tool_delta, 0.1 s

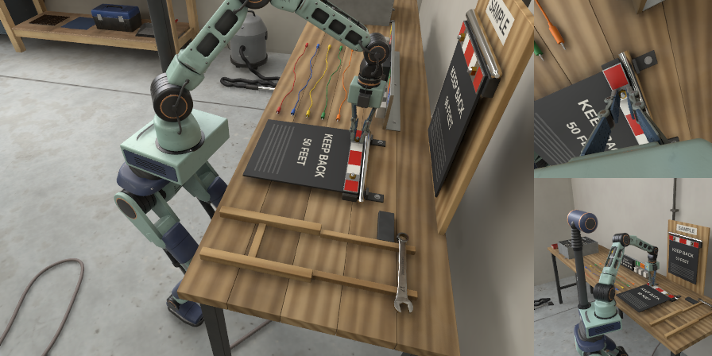R 282 698 964, -1 100 0, 93 1 -38, 16. Base. Camera 750, -1 67 74, 100 1 0

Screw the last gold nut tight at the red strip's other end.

R500500500499500556493 B500500500
